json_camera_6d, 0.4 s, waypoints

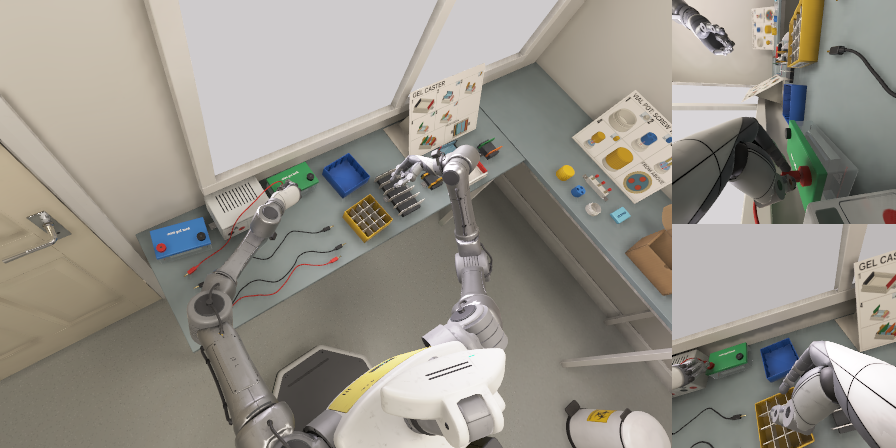R 199 -142 1228, -71 61 36, -21 -67 72, 10, tips 15 32 134, 16 69 135, 7 47 80, -11 43 72. L -187 -126 1301, -38 -43 82, -90 38 -22, 0, tips 17 -39 133, 17 -61 135, 7 -49 68, -11 -47 60. Base. Camera 2029, 18 -41 -89
{"right": {"position": [0.199, -0.142, 1.228], "rotation": [-0.673, -0.437, -0.597, -0.205, -0.666, 0.718], "gripper": 0.010, "thumb": [0.015, 0.032, 0.134], "index": [0.016, 0.069, 0.135], "middle": [0.007, 0.047, 0.080], "ring": [-0.011, 0.043, 0.072]}, "left": {"position": [-0.187, -0.126, 1.301], "rotation": [0.214, 0.819, 0.533, -0.899, 0.378, -0.220], "gripper": 0.000, "thumb": [0.017, -0.039, 0.133], "index": [0.017, -0.061, 0.135], "middle": [0.007, -0.049, 0.068], "ring": [-0.011, -0.047, 0.060]}, "base": [0.000, 0.000, 0.000]}

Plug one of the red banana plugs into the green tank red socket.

{"right": {"position": [0.199, -0.143, 1.229], "rotation": [-0.673, -0.437, -0.597, -0.205, -0.665, 0.718], "gripper": 0.010, "thumb": [0.015, 0.032, 0.134], "index": [0.016, 0.070, 0.135], "middle": [0.007, 0.048, 0.080], "ring": [-0.011, 0.043, 0.072]}, "left": {"position": [-0.189, -0.122, 1.310], "rotation": [0.207, 0.825, 0.526, -0.898, 0.373, -0.233], "gripper": 0.000, "thumb": [0.024, -0.079, 0.110], "index": [0.026, -0.022, 0.110], "middle": [0.007, -0.048, 0.068], "ring": [-0.011, -0.046, 0.061]}, "base": [0.000, 0.000, -0.001]}
